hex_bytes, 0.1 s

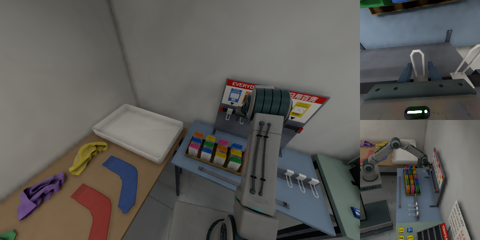R 425 597 647, 14 94 30, -90 0 43, 42. Base. Camera 817, 0 68 74, 100 0 0

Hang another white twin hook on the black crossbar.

8227FF77B8008008009EC800800800
